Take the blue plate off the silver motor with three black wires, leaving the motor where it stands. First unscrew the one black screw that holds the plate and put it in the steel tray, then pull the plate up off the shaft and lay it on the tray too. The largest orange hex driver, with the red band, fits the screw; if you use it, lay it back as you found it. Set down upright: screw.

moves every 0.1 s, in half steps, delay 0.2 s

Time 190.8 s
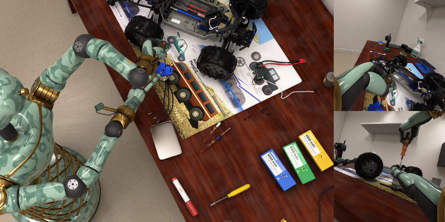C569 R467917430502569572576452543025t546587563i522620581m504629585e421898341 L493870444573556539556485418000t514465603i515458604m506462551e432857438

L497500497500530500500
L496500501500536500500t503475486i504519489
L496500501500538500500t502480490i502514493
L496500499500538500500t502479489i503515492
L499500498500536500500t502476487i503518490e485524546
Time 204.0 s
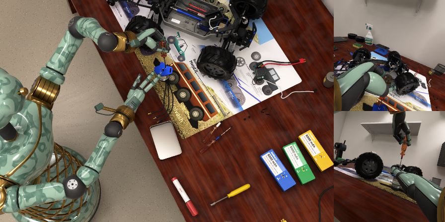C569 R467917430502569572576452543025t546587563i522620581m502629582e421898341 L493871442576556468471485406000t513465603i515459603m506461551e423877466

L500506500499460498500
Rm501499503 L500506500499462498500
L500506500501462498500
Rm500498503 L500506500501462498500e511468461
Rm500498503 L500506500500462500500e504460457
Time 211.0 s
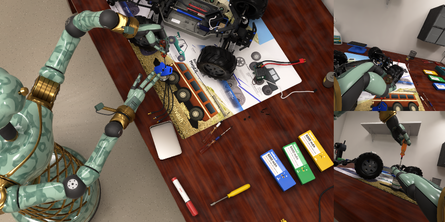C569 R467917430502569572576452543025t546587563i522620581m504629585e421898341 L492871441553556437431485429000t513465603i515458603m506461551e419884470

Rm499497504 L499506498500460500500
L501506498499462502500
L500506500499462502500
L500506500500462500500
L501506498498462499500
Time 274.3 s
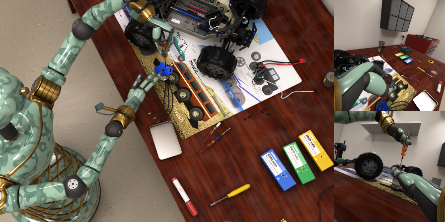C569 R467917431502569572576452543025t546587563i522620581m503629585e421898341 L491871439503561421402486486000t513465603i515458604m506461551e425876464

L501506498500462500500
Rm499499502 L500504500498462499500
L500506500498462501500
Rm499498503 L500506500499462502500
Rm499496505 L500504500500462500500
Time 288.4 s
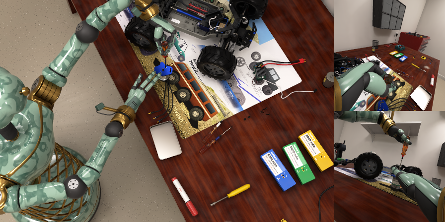C569 R467917431502569573576452543025t546587563i522620581m504629586e421898341 L491871439490561422401485502000t513465603i515458604m506461552e429872459

Lt503478489i503517492
hold
L496504499i503517491
L496506499500492500500
L496504499500476500500
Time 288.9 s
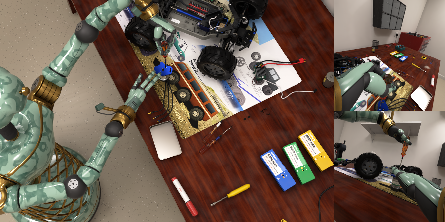C569 R467917431502569572576452543025t546587563i522620581m504629586e421898341 L491871439490561422401485501000t513465603i514457604m506462551e429872459

L499504498500466500500t503475487i504520489
L499504498500462500500t503472484i504523486
L499504498500462500500t504469481i505525484
L501504498500462500500
Rm499497503 L501504498498462499500
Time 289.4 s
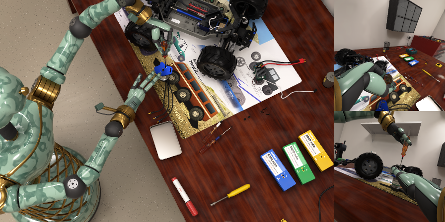C569 R467917431502569572576452543025t546587563i522620581m503629585e421898341 L491871439511561422404486475000t513465603i515458604m506462551e423878466

L500504500498462499500
L500504500500462500500
L501504498500462500500e504512501
L499504498500462500500
L498504499500462500500
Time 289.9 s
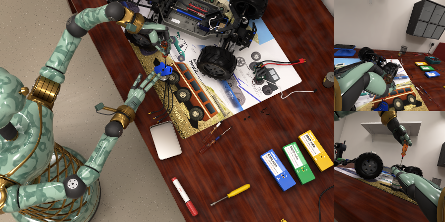C569 R467917431502569572576452543025t546587563i522620581m503629585e421898341 L493871440538561431419486443000t513465603i515458604m506461551e420881469

L500504500500462500500
L500504500498462501500
L500504500498462501500
L500504500500462500500
L500506500500462500500
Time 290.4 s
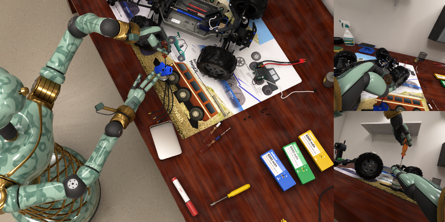C569 R467917431502569572576452543025t546587563i522620581m504629585e421898341 L494871440560561448444485418000t513465603i515458604m506461551e421880468

Rm499497504 L500504500500462500500
L500504500500462500500
R496502499 L500506500500462500500
L500506500500462500500
Rm498498503 L500504500500462500500
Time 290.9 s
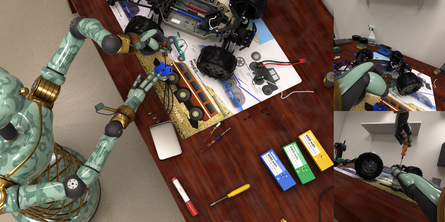C569 R467917430502569572576452543025t546587563i522620581m504629585e421898341 L494871442575561473476486404000t513465603i515458604m506461551e424874464

Rm498498502 L499504502500462500500
L499506502500462500500
L500506500500462500500e515474463
Rm498497503 L500506500500462500500e510468457
L499506502500462500500
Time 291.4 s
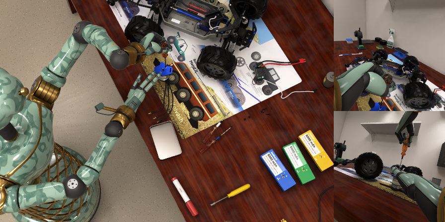C569 R467917430502569572576452543025t546587563i522620581m504629585e421898341 L495871443579561501512486402000t513465603i515458604m506461551e429867456

Rm498496504 L499506502498462499500e513474454
L499506502498462501500
L499506502500462500500
L498504501500470500500
L500504500500486500500
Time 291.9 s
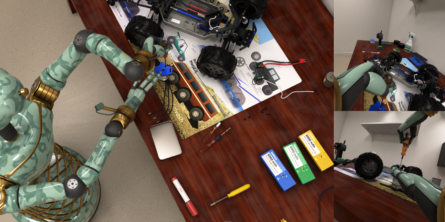C569 R467917430502569572576452543025t546587563i522620581m504629585e421898341 L494871444574561528546485412000t513465603i515458604m506461551e432859443

hold
hold
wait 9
Rm498497504
hold
hold
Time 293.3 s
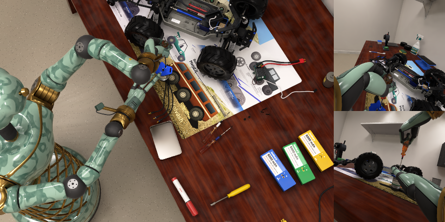C569 R467917431502569572576452543025t546587563i522620581m504629585e421898341 L494871445571561535554485417000t513465603i515458604m506461551e433857438

Rm498496504
Rm498496504
hold
hold
Rm498497503
hold
hold
hold
hold
L498504499
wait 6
L498502499e498494493
Rm497497504 L498500499500502500500e493490494
R494500498 L498498499500516500500e482490512
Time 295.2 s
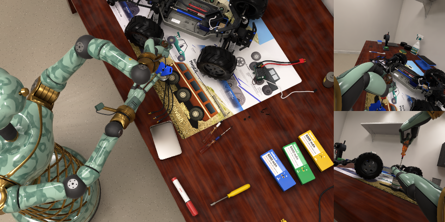C569 R467917431502569572576452543025t546587563i522620581m504629586e421898341 L494871445571561535554485417000t513465603i515458604m506461551e433857438

L498498499500530500500t503472484i504522487e471488529
L496498499500536500500t502478489i503516492
Rm498493506 L497500497500538500500
Rm498497502 L497500497500536500500
Rm498495504 L497500497500536500500t503476488i504518490e486522544
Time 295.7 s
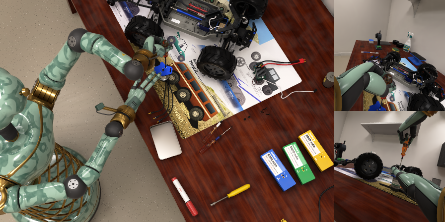C569 R467916431502569573576452543024t546587563i522620581m503629586e421898341 L495871444576561521537485408000t513465603i515458604m506461551e427854443

Rm498498501 L497500497500538500500t503477489i504517491
Rm498497503 L497500497500538500500t503476487i504518490e492532543
Rm498498502 L497500495500536500500t503477488i504517491e499540541
L497500495500536500500t503476487i504518490e504546538
L497500497500536500500t502477489i503516492e505548535
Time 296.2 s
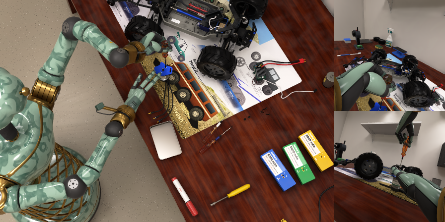C569 R467916431502569572576452543024t546587563i522620581m503628586e421898341 L495871443579561492502485401000t513465603i514458604m506461551e421860456

L496500499500536500500
L496500499500536500500t503477489e502544523
Rm499498503 L497500497500536500500
L499500498501538498500e503540518
Rm499496505 L497500497501538498500t503474486i503520489
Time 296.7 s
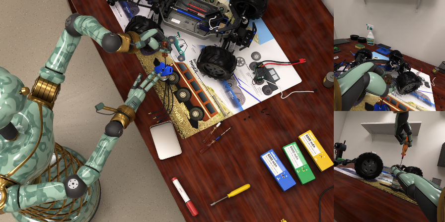C569 R467917431502569572576452543025t546587563i522620581m503629585e421898341 L494871441571561465467485407000t513465603i515458604m506461551e421872465

Rm499497504 L496500499502536501500t503477488i503517491
L497500497500536500500t503476487i503518490
Rm498497503 L497500497500536500500t503477488i503517491
Rm498495505 L496500499500536500500t503477489
L496500499500538500500
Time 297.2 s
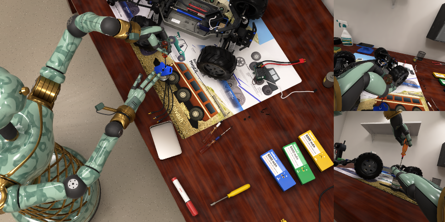C569 R467917430502569572576452543025t546587563i522620581m504629586e421898341 L494871440554561443437485424000t513465603i515458604m506461551e420880468

Rm498498502 L496500499500538500500
Rm498498502 L496500499501536498500
L497500497501536498500t503477488
L495500496502538501500
L495500496502538501500
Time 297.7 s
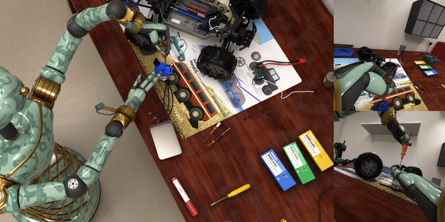C569 R467917431502569573576452543024t546587563i522620581m504629586e421898341 L492871440531561427414485451000t513465603i514458604m506461551e420881469

L496500499500536500500i503516492
L496500499500536500500
L494500498502536501500
L494500498502534499500t503476487i503518490
Rm498497502 L496500499501522498500t503477489i503517491
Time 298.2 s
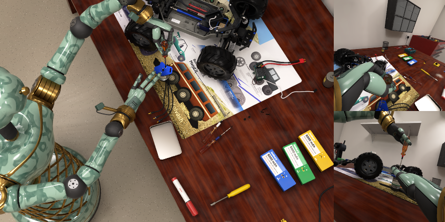C569 R467917431502569572576452543025t546587563i522620581m504629586e421898341 L491871439503561421402485485000t513465603i515458604m506461551e424876465

hold
hold
Rm497496503
Rm497497503 L495500496
Rm498498503 L495502496
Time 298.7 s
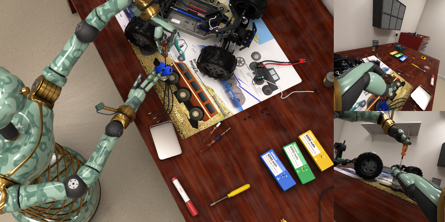C569 R467917431502569572576452543024t546587563i522620581m504628585e421898341 L491871440490561422401485502000t513465603i515458604m506461551e429872459

Rm498497503 L497506497500496500500
Rm498497503 L497506497500484500500
R494502498m498497504 L496506499500470500500t504474486i504519489
Rm498498503 L498506499500464500500t504471483i504522487
Rm498497504 L501506498500462500500t505469480i505525484
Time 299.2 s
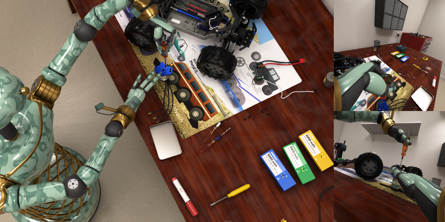C569 R467916430502569572576452543024t546587563i522620581m503628586e421898341 L491871439494561421401485496000t513465603i515458604m506461551e427874462

Rm498498503 L501504498500462500500t505469481
L501504498500462500500
L500504500498462499500
Rm498498502 L500504500498462501500e498518506
Rm499497503 L500504500499462502500
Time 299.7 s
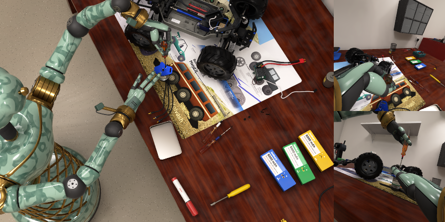C569 R467917430502569573576452543025t546587563i522620581m503629585e421898341 L492871439522562425409486462000t513465603i515459603m506461551e421880468

L502506501500462500500
Rm499498502 L501504498498462499500
Rm498497503 L500504500498462501500i505524485
L500504500500462500500
L500504500500462500500
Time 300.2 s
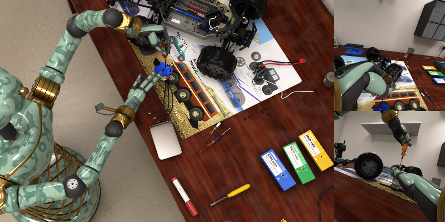C569 R467917430502569573576452543025t546587563i522620581m504629586e421898341 L493871440547561437428486432000t513465603i515459603m506461551e420881469

R494502498 L500504500500462500500
L500504500500462500500
L500504500498462499500e518484482
L500504500498462499500
L500506500500462500500
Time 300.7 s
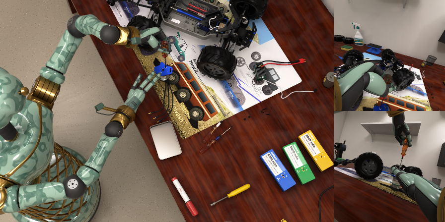C569 R467917430502569572576452543025t546587563i522620581m504629585e421898341 L494871441567561457456486411000t513465603i515458604m506461551e422877466

L500506500500462500500
L500504500499460502500
L500504500499460502500
L500504500500462500500
L499504502501462498500
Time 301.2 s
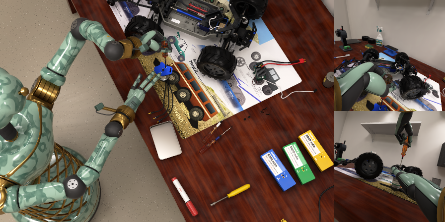C569 R467917430502569572576452543025t546587563i522620581m503629585e421898341 L495871442577561484491486401000t513465603i515458604m506461551e427870460

Rm499496504 L498506501500462500500e512474464
L498506501498462499500e508468458
L499504502498462499500
L499506502500462500500e514476452
L499506502500462500500
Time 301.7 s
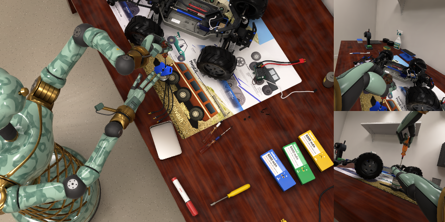C569 R467917430502569572576452543025t546587563i522620581m504629585e421898341 L495871443578561512526485405000t513465603i515458604m506461551e430863450

L499504502500464500500t504469481
Rm498496504 L498504499500478500500
Rm498496505 L498504499
hold
hold
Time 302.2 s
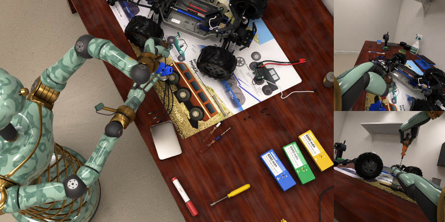C569 R467917430502569572576452543025t546587563i522620581m504629585e421898341 L494871444571561535554486417000t513465603i515458604m506461551e433857438

L498502499e498496493
Rm498497504 L498500499500502500500e493492494
Rm498497503 L498498499500516500500e482488512
R494500500m498496504 L499498498500530500500
Rm498493507 L494498498500536500500t503475486i504519490e471494537
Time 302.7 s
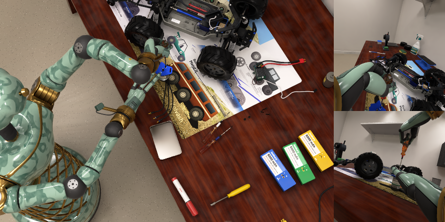C569 R467917430502569573576452543025t546587563i522620581m504629586e421898341 L494871445571561535553485417000t513465603i515458604m506461551e432856437

Rm497497502 L494500498500538500500t503476488i503517491
Rm497498501 L497500497500536500500t503473485i504521488
R492504500m497499500 L499500498500536500500t504470482i505524485e488522544
Rm498499500 L499500498500538500500t504471483i505523486
Rm498499500 L499500498500536500500t502478489i503516492e492532543
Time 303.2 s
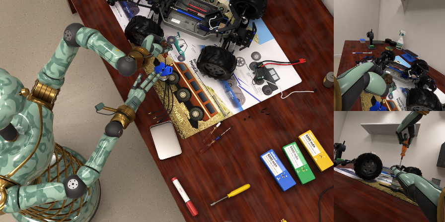C569 R467916430503569573576451543024t546587563i522620581m504627588e421898341 L495871443578561510524485404000t513465603i515458604m506461551e424855448

Rm498499499 L497500497500536500500e499540541
Rm498499499 L497500497500538500500e502546538
Rm498499499 L497500497500538500500e503546532
Rm498499498 L497500497500536500500e503546528
Rm498500497 L497500497500536500500
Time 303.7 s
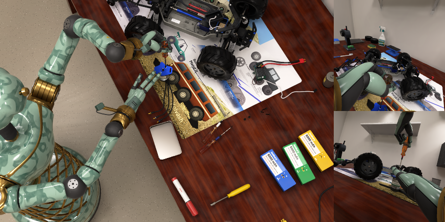C569 R467916431503569573576451543024t546587563i522620581m504628587e421898341 L495871442577561481488485402000t513465603i514458604m506461551e421865460

Rm498500497 L496500499500536500500e503540519
Rm498499498 L497500497500536500500t503476487i504518490
Rm498500499 L497500497500536500500t502477488i503517491e501532513
Rm499499500 L495500496500536500500t503474486i504520489
Rm499499501 L497500497502538501500t502477489i503516492
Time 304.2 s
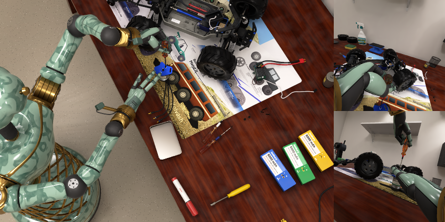C569 R467917431502569572576452543024t546587563i522620581m503629583e421898341 L494871441564561453451485414000t513465603i514458604m506461551e421878467

Rm499499502 L497500497501538498500t503474486i503519489
L496500499501536498500t503476487i503518490
Rm500499502 L496500499500536500500
Rm500499503 L497500497500538500500t503477488i503516491
L495500496500538500500i503516492
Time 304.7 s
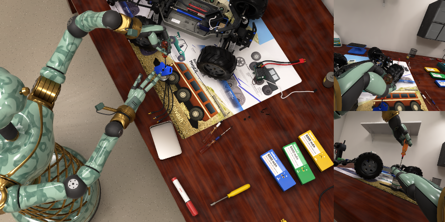C569 R467917431502569572576452543025t546587563i522620581m503629583e421898341 L493871440546561436426486434000t513465603i515458604m506461551e420881469

L494500498500536500500
Rm500498503 L496500499502536501500
L497500497502536501500
Rm500498503 L494500498501536498500t502478489
Rm500498503 L494500498501538498500t503475486i504520489
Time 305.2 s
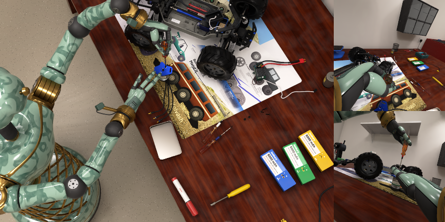C569 R467917431502569572576452543025t546587563i522620581m503629584e421898341 L492871439519561423408485464000t513465603i514457604m506461551e422880468

L496500499500538500500t503476488i504519490
L496500499502534501500t503473485i504521488
L494500498502520499500t504470482i505524485
L495500496501506498500t504472483i505523486
Lt503478489i503516492
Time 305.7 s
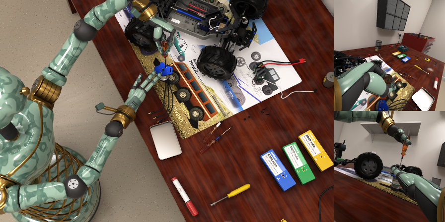C569 R467917431502569572576452543025t546587563i522620581m504629585e421898341 L491871439492561421401485499000t513465603i515458604m506461551e428873460

hold
hold
L496502499t502477489
L496506499500498500500
Rm499498502 L496506499500484500500
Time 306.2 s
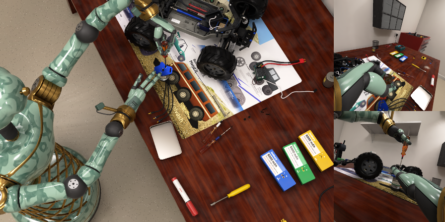C569 R467917431502569572576452543025t546587563i522620581m504629585e421898341 L491871439490561422401486501000t513465603i514458604m506461551e429873459

L496506499500470500500t503476487i504518490
R494504500m499498502 L498506499500464500500t503473485i504521488
L501506498499462502500t504470482i505524485
L501506498499462502500t504469481i505525484
L501506498500462500500
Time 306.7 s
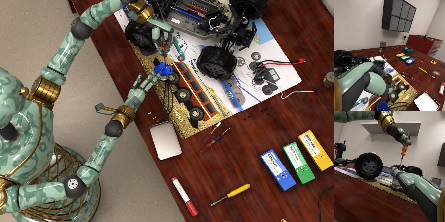C569 R467917431502569572576452543025t546587563i522620581m504629585e421898341 L491871439505561421402486483000t513465603i515458604m506461551e424877465

Rm499497504 L501506498500462500500
L500506500500462500500
Rm498496504 L500506500500462500500
R496500499 L502506499498462501500e504510501
L502506501498462501500
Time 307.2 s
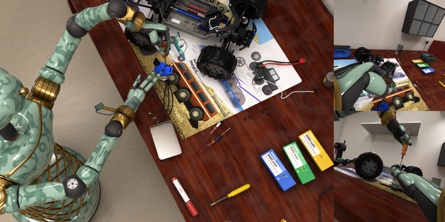C569 R467917431502569572576452543025t546587563i522620581m504630585e421898341 L492871440532562428415486450000t513465603i515458603m506461551e420881469

L500506500500460500500
L500504500500462500500
L500504500500462500500
L500504500500462500500
L500504500498462499500
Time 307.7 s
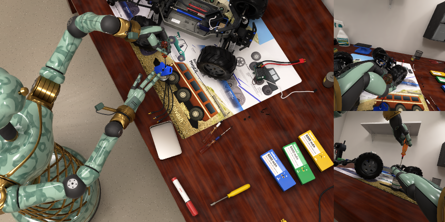C569 R467917431502569573576452543025t546587563i522620581m504629585e421898341 L493871440556562444438486423000t513465603i515458603m506461551e421880468

Rm498496504 L500506500498462499500
L500506500500462500500
L500506500500462500500
Rm498496505 L500506500500462500500
L500506500500462500500
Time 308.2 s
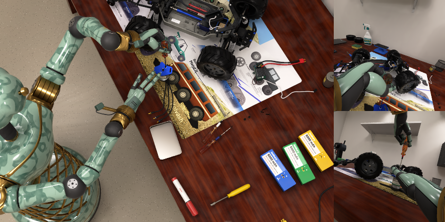C569 R467917431502569572576452543025t546587563i522620581m504629585e421898341 L494871441572561467469486406000t513465603i515458603m506461551e424875464

L499506502500462500500
L499506502500462500500
L501506502500462500500
L502506501500460500500
Rm499496504 L500506500500460500500e512472456
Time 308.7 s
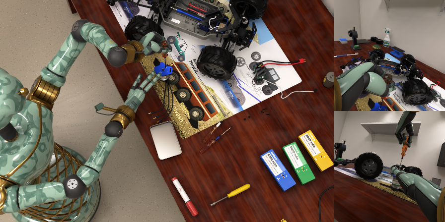C569 R467917430502569573576452543025t546587563i522620581m504629586e421898341 L494871443579561495504486401000t513465603i515458603m506461551e428867457

L499506502500462500500
L499506504500462500500e509474453
Rm498496504 L499506502500462500500
L499506502500464500500
L498506501500478500500
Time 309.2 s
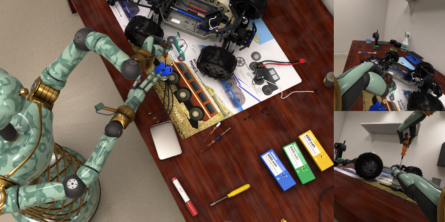C569 R467917430502569573576452543025t546587563i522620581m504629586e421898342 L495871444575561523540486409000t513465603i515458604m506461551e431860445

hold
hold
hold
hold
hold
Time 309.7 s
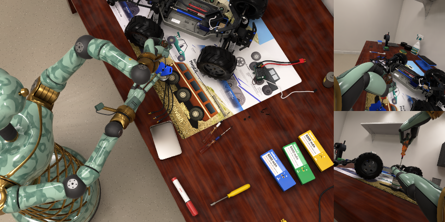C569 R467917431502569573576452543025t546587563i522620581m504629586e421898342 L494871445570561536554486417000t513465603i515458604m506461551e433857438

hold
Rm498497504 Lt504469481
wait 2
Rm498498503
Rm498497503
hold
Rm498496504
Rm498497502
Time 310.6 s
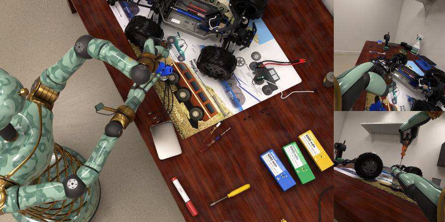C569 R467916430503569573576452543024t546587563i522620581m504628587e421898342 L494871445571561536554486417000t513465603i515458604m506461551e433857438

hold
Rm498498501
Rm498498501
Rm498498501
Rm498498500
hold
Rm498498500
Rm498497501
Rm498499499
Rm498500498
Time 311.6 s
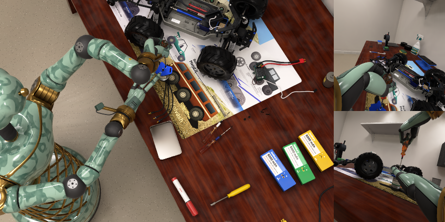C569 R467917431502569573576452543024t546587563i522620581m504629585e421898342 L494871445570561536554486417000t513465603i515458604m506461551e433857438

Rm498498503
Rm498497504
hold
Rm499497504
hold
Rm499497504
Rm499499502
hold
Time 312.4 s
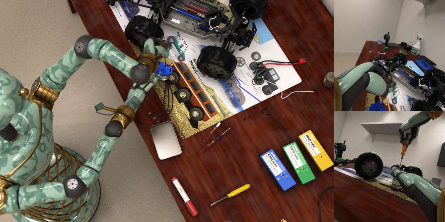C569 R467917430502569573576452543024t546587563i522620581m503629585e421898342 L494871445570561536554486417000t513465603i515458604m506461551e433857438

Rm499498503
hold
Rm499497504
Rm499496505
hold
hold
hold
hold
hold
Rm498497503 Li505524485
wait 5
L500502500e498494493
L500500500500502500500e493490494
L501498498500516500500e483488510
